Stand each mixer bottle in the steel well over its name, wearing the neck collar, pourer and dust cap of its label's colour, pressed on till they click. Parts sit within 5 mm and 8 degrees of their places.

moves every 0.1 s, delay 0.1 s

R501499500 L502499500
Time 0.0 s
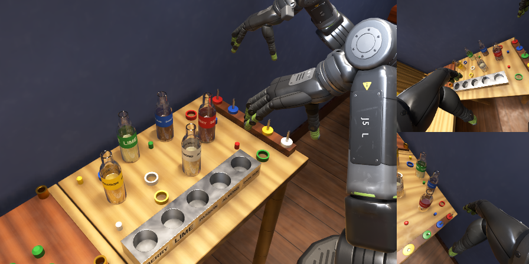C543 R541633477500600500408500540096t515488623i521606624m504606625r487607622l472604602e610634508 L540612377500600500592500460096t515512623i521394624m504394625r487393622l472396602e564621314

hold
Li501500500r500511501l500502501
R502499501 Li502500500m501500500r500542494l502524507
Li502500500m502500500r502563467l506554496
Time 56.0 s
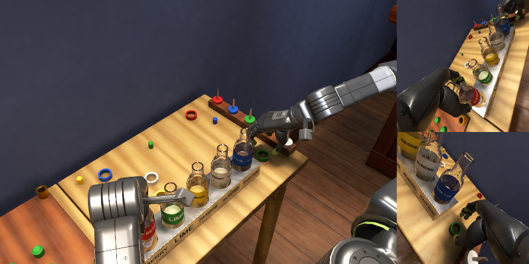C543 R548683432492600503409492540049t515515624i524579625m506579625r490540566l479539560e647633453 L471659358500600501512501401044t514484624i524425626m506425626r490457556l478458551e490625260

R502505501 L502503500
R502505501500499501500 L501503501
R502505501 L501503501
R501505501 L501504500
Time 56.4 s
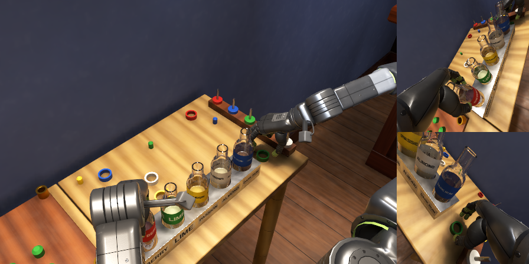C543 R549686432492600503408491539049t515515624i524579625m506579625r490540566l479539560e648635453 L471661358500600501512501401044t514484624i524425626m506425626r490457556l478458551e490625260

R501504501 L502504500
R501505500 L501503500
R501505500 L501503500
R500505500 L501503500
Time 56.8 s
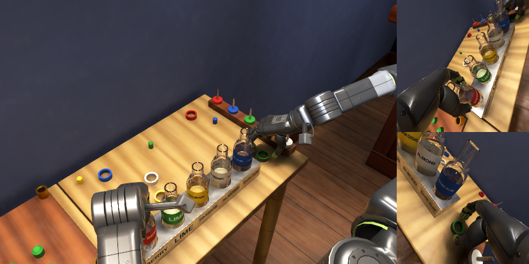C543 R549688432492600503408491539049t515515624i524579625m506579625r490540566l479539560e648636453 L471663358500600501512501401044t514484624i524425626m506425626r490457556l478458551e490625259

R500504500 L501503500
R501504500 L501503500
R501505501 L501503500
R501504501 L502502500
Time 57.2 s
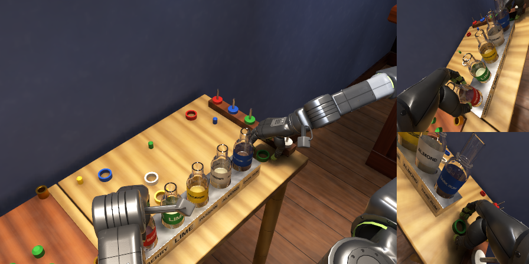C543 R548690432492600503408491539049t515515624i524579625m506579625r490540566l479539560e648637453 L471666358500600501512501401044t514484624i524425626m506425626r490457556l478458551e490625259

hold
R501499500 L501498500t503476495i499513497m501512496
hold
L500498501
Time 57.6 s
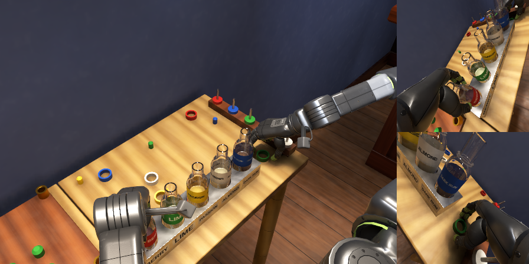C543 R548690432492600503408491539049t515515624i524579625m506579625r490540566l479539560e648637453 L471666358500600501512501401044t515484624i524425625m506425626r490457556l478458551e491626259

hold
hold
hold
R501500500t500506500i500494500m500495500 Lt501488498i499506499m500506498
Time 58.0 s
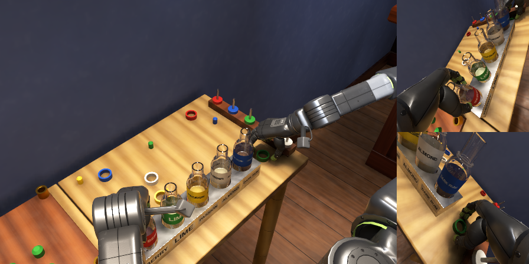C543 R548690432492600503408491539049t515515624i524579625m506579625r490540566l479539560e648637453 L471666358500600501512501401044t515484624i524425625m507426626r490457556l478458551e490625259

Rt500512500i500489500m500489500 Lt499500500i500501500m500501500
R501501500t500512500i500488500m500489500 Lt500501500i500499500m500499500
Rt500511500i500488500m500489500 L502496500t500501500i500498500m500498500
Rt500502500i500499500m500500499 L501487500t500501500i500498500m500498500
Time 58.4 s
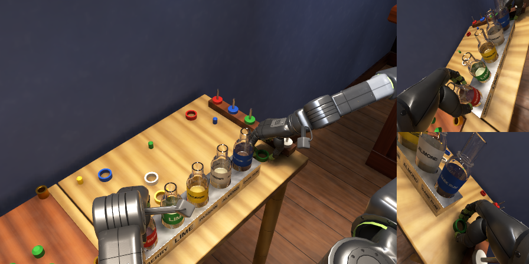C543 R548690432491600503408491539032t515522625i524570626m506570625r490540566l479539560e648638453 L471666358500600501512501401048t515487624i524424626m507424626r490457556l478458551e490625259

R501501501t501508498i499498499m500498499r500500498l500500498 L501476500t500502500i500497500m500498500
Rt502515496i499495498m500496498r500500497l501500497 L501465501t500507500i500492500m500491500r500501502l500501501
R501499501t502516496i499493498m500494498r500500497 L501459501t500508500i500490500m500489500r500502506l501503503
R500488500t501516496i499490497m500491497r500500497l501501497 L499464502500501500500t500506500r500501505l501502505
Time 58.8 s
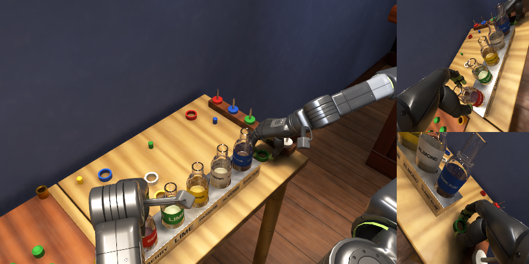C543 R548690432492600503408491539031t515524624i524570626m506570625r490540564l479539558e648638453 L471655358500600501512501401058t515491624i524418626m507418626r490458557l478459552e489625261

R496475500501498501500r500500497 L495475503500503500500t500502500i499497500
R485463498501496501500r500500497l500500498 L484493508499505500500r500500502l500500502
R473460497501494501500t501512498i499493499m500495499r500500497l500500498 L473508512499508500500r500500502l500500502
R462462496501493502500i499494499l500500498 L466520516500510500500r500500502
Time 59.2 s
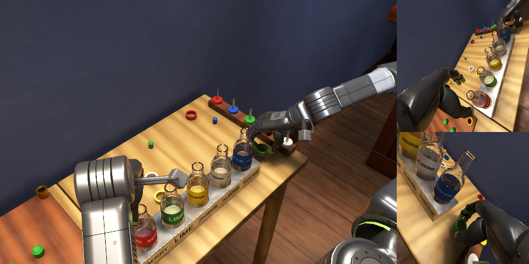C543 R544680432491599504407490535031t515523624i524569625m506569625r490540561l479540555e643631453 L467647360500600500507500400067t515494624i524413626m507412626r490459562l478461556e485623267

R456468496500492503500r500501497l500501498 L463525518500512500500r500500502
R453472495500491503500l500501498 L465527517500511500500l501500502
R452474495501490503500 L471526515500510501500
R452475492501490504500t501514497i499493498m499494498r499501499l500501499 L481522509500507501500r500501501
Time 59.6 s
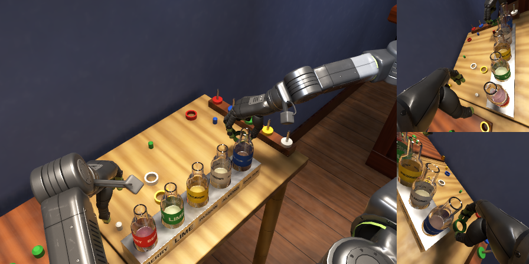C543 R525667430487599503404487524031t515523625i524569625m507569625r491541557l479541552e627625451 L452658367501600500491500400067t515494624i523413626m507412626r490459565l479461559e480623277

R453476488501490504500t502515496i499492498m499493498l500501499 L491516505
R455476482500489504500t502517496i499491498m500492498r499501499 L497508501500501501500r500501501
R459474476500489504500r500501499
R465474469500489504500r500502499
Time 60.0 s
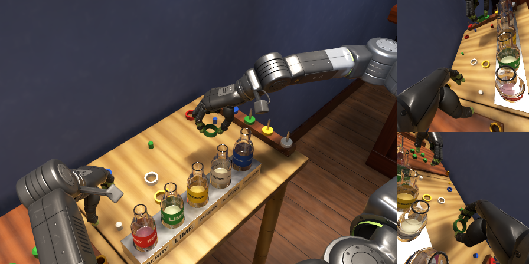C543 R505657425482598501402482509031t515523624i524569625m506569625r490542556l478542551e611621445 L447665370500600500486500401067t515494624i523413626m507412626r490460566l479461559e479624280

R471475463500489505500
R477475457500489505500t501512497i499493498m499495498
R484477454500490504500i499493499
R490477451500490503500
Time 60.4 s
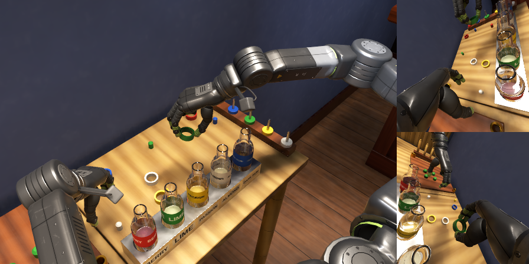C543 R492647409477597498403477493031t515523624i524569625m506569625r490543556l478542551e599617437 L447664370500600500486500401067t515494624i523413626m507412626r490460566l479461559e479624280

R495479449500490503500i499494499e483478483
R497482447499491504500e487465482
R497487447499492503500e487463479
R497498452499493502500e484479478
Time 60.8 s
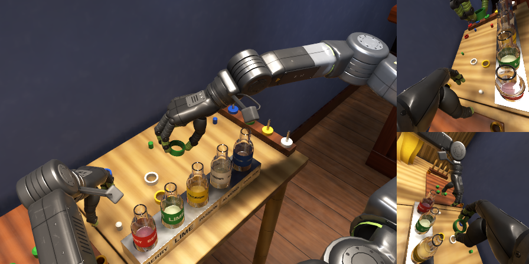C543 R489640387473596495406473480031t515523624i524569626m506569625r490543556l478542551e594606430 L447664370500600500486500401067t515494624i523413626m507412626r490460566l479461559e479624280

R498508459499494502500t501512498
R499516475499496502500
R500515489
R502510497500499501500i499493498
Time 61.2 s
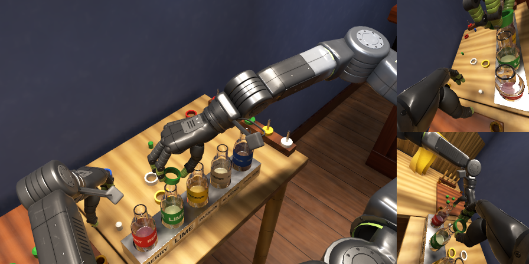C543 R487644373472596492408471473031t515523624i524569626m506569625r490543556l478542551e590606426 L447664369500600500486500401067t515494624i523413626m507412626r490460566l479461559e479624280

R502504499500499500500
hold
hold
hold
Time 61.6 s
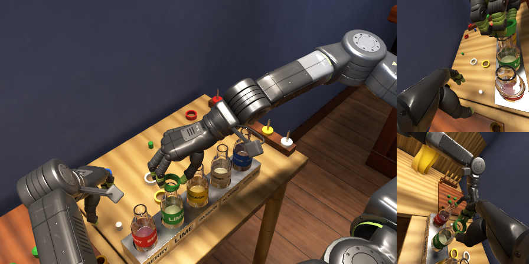C543 R487646372472596491408471473031t515523625i524569625m506569625r490543556l478542551e589607426 L447664370500600500486500401067t515494624i523413626m507412626r490460566l479461559e479624280

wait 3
R503499500
hold
hold
R502498500
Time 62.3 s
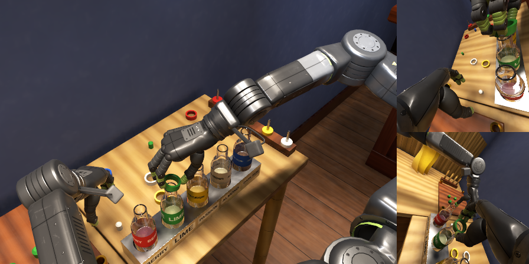C543 R487646372472596492408471473031t515523625i524569625m506569625r490543556l478542551e590607427 L447664370500600500486500401067t515494624i523413626m507412626r490460566l479461559e479624280

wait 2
R502500499
R501501499
R501503499
R501503500
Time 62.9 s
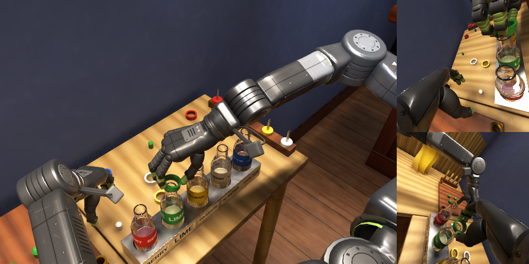C543 R487647372472596492408471473031t515523625i524569625m506569625r490543556l478542551e590607427 L447664370500600500486500401067t515494624i523413626m507412626r490460566l479461559e479624280

R501503499
R499502499
R498502498500500499500
R499503499501500496500
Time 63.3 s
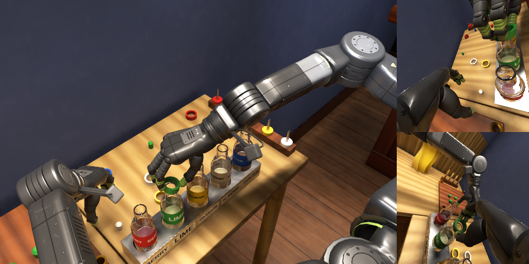C543 R486648372472596492408471473031t515523625i524569625m506569625r490543556l478542551e589608426 L447664370500600500486500401067t515494624i523413626m507412626r490460566l479461559e479624280

R501503499502500494500
R501503500503500492500t500513497m501496499
R500503499503500492500
R499503499503500492500
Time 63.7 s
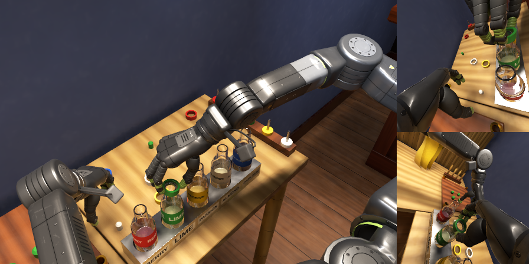C543 R486650372483598495406482472031t515523624i524569625m506569625r490543556l478542551e586607422 L447664370500600500486500401067t515494624i523413626m507412626r490460566l479461559e479624280

R500503499502500493500
R501504499502500494500
R501504499
R501504500
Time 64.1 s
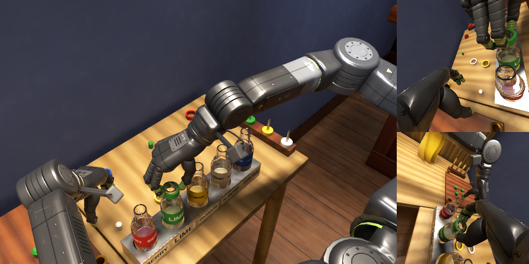C543 R486652372491600497405491471031t514523624i524569625m507569625r490543556l478542551e583607419 L447664369500600500486500401067t515494624i523413626m507412626r490460566l479461559e479624280

R502504500500500500500
R502504500
R502504500
R501504500
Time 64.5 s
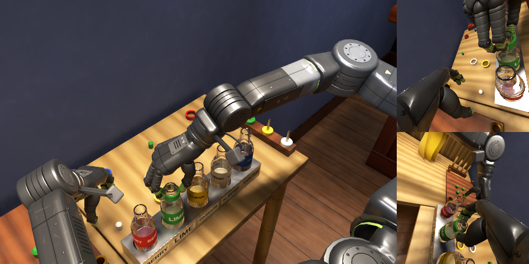C543 R486654372491600497405491471031t514523624i524569625m507569625r490543556l478542551e583609419 L447664370500600500486500401067t515494624i523413626m507412626r490460566l479461559e479624280

R501504500
R502504499t502512498
R502503499
hold
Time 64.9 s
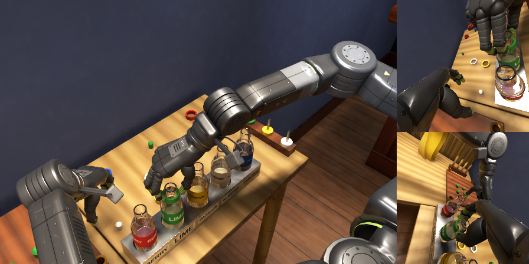C543 R486656372491600497405491471031t514523624i524569625m507569625r490543556l478542551e583609419 L447664370500600500486500401067t515494624i523413626m507412626r490460566l479461559e479624280

Rt503514497m500494498
R502499500t503516496i498492498m500493497
hold
Rm499493498
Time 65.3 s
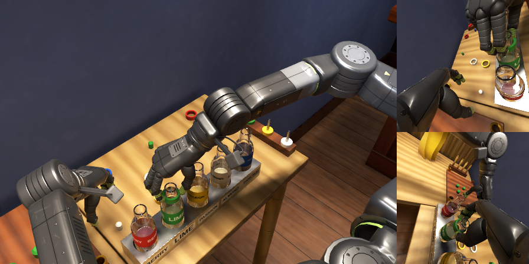C543 R486656372491600497405491471031t516523624i524569625m507569625r490543556l478542551e583609419 L447664370500600500486500401067t515494624i523413626m507412626r490460566l479461559e479624280

hold
hold
hold
R501498500t500507499i500495499m500497499 L500488503500501500500t500495500i500504500m500505500
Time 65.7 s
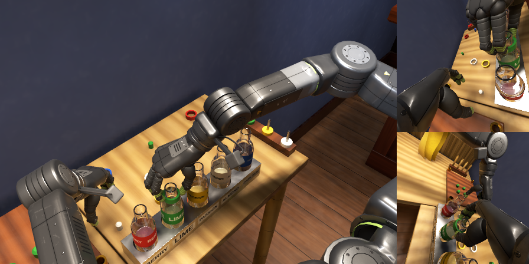C543 R486656372491600497405491471031t516523624i523569625m506569625r490543556l478542551e583609419 L447664370500600500486500401067t515494624i523413626m507412626r490460566l479461559e479624280

Rt499500500i500499500m501500500 L497478508
Rt500499500i500501500m500501500 L490477520500502500500t500495500i500504500m500505500
R502496500t500499500i500502500m500502500 L483484532500504500500t500496500i500504500m500506500
R502485500t500499500i500503500m500502500 L479496541500505500500t500496500i500505500
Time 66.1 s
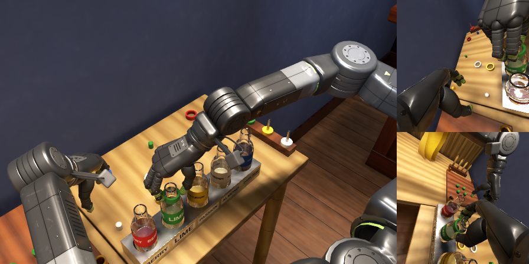C543 R486656372491600497405491471034t515521624i524571626m506571625r490543556l478542551e583609419 L443657377500600500482500402056t515489624i523418626m507418626r490460566l479461559e475622290

R502473501t500498500i500503500m500503500 L478506545500505501500t500499500i500501500m500501499
R505468506500501500500t500493500i500507500m500507500r500498504l501498502 L481515546500505501500t500494500i500503500m500503499r500500499l500500499
R510471514500503500500t500494500r500499503l501498503 L487518545500505501500t500499500i500501500m500501500r500500501l500500501e499502558
R519480528500505500500m500505500r500498507l501498506 L501521541500505501500t500496500i500503500m500503500r500499500l501500500e502504546
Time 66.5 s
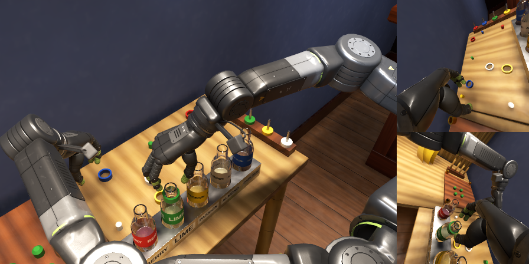C543 R488645375491600497404491473046t515516625i524577626m506577625r490542559l479540553e585604420 L435662396501600500475500403048t515484624i523421626m507422625r490460566l479461559e473623314

R527490541500507500500r500500504 L516521537500505501500t500501500i501500500m500499500r500500501l500500501e503506531
R532496549500509500500r500500504 L532522527500506501500
R532499550500510499500r500500502l500500502 L544520518500506501500i500499500
R531500549500510499500r500500502l500500502 L549517510501505501500
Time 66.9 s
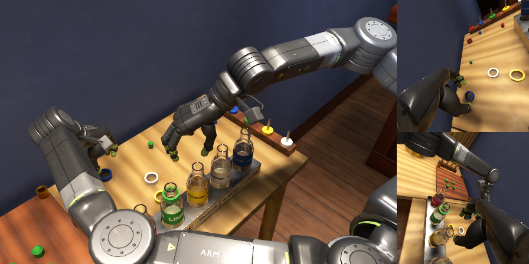C543 R499642394491600498402491485049t515515624i524579626m506579625r490541564l479539558e599601433 L446671409500600499467499406049t515485624i524421626m507421625r490460567l479461560e474626321

R530502548501510499500 L550516506501505500500
R531505549501511499500r500499501l500500501 L548516505501504500500
R531507550500512499500r500499501 L543517505500503500500e500505492
R531510549500512499500 L529518503500502500500e500504497
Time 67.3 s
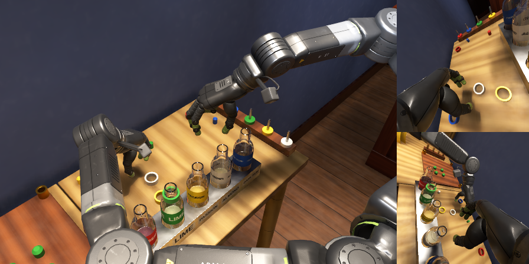C543 R512644414492600500400492501049t515514624i524579626m506579625r490541565l479539559e614601443 L465679411499600500462500408049t515485624i524421626m507421625r490460567l479461560e473629315

R530513548500512499500 L516516501
R529516547500512499500r500500501 L506509500500501499500
R529518547500512500500
R529521547500511500500e532508510 L501499499
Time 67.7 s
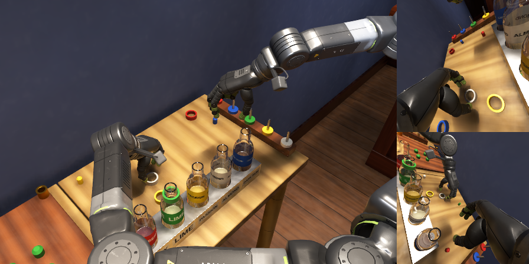C543 R524651434493600501402492518049t515514624i524579626m506579625r490540566l479539559e629605449 L469683411500600500460500408049t515485624i524421626m507421625r490460567l479461560e474631315

R529522545500511500500e530508508
R529522545501510499500e527511507
R528523544501509499500
R526524542500508500500
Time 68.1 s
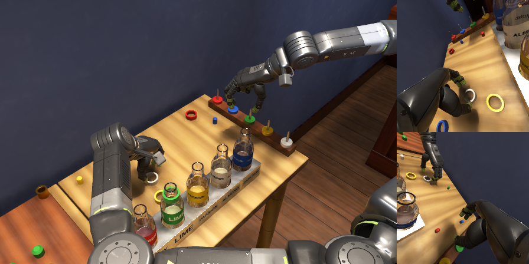C543 R536661453493600503406493532049t515514624i524579626m506579625r490540566l479539559e641609452 L469683411500600500460500408049t515485624i524421626m507421625r490460567l479461560e474631315

R524524539500507500500
R517523527500505500500
R509519514500503500500 L501499500
R503511504
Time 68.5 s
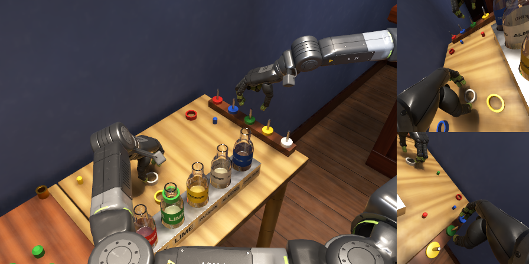C543 R543671465494600502408493539049t515514624i524579626m506579625r490540566l479539559e647615453 L469683411500600500460500408049t515485624i524421626m507421625r490460567l479461560e474631315

hold
hold
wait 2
L501504500
L501510500500500501500
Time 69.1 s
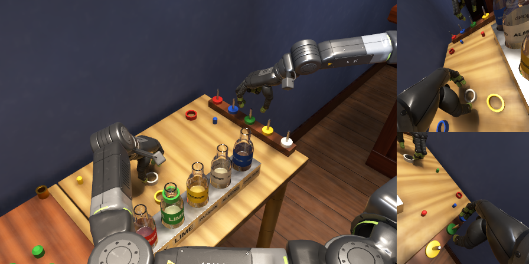C543 R543672465494600503408493539049t515514624i524579626m506579625r490540566l479539559e647615453 L469684411500600500460500408049t515485624i524421626m507421625r490460567l479461560e474631315

L501514500
L501513500
L501510499
L501506499
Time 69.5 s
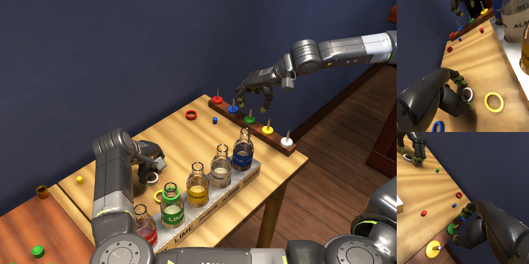C543 R543672465494600503408493539049t515514624i524579626m506579625r490540566l479539559e647615453 L469690411500600500460500408049t515485624i524421626m507421625r490460567l479461560e474633316

hold
hold
hold
L502499499t500494500i500506500m500505500
L502500499t500489500i500511500m500511500
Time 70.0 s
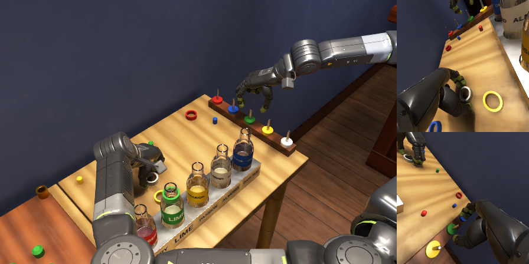C543 R543672465494600503408493539049t515514624i524579626m506579625r490540566l479539559e647615453 L469691411500600500460500408049t515485624i524421626m507421625r490460567l479461560e474634315

Lt500488500i500513500m500512500
Lt500489500i500513500m500512500
Lt500498499i500502499m500500499r500500499
Lt501491497i499503498m499502498r500500498l500500498
